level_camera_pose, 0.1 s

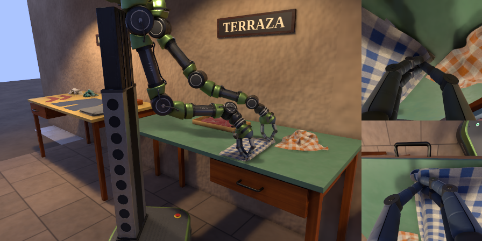R 311 527 1247, 12 99 -12, -76 17 63, 0, tips 0 -7 146, 12 5 147, -12 4 147. L 496 526 1470, 13 99 -11, 97 -15 -20, 0, tips 0 5 145, 12 -5 147, -12 -5 147. Base. Camera 1355, -1 26 96, 100 4 0
R578632562512599488424517563000t500500500i500500500m500500500 L624631617513599489597485480000t500500500i500500500m500500500 B500500500

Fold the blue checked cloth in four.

R578632561513598488424517563001t500521489i500485493m500484492 L624632617513599489597485480000t500481489i500515493m500515492
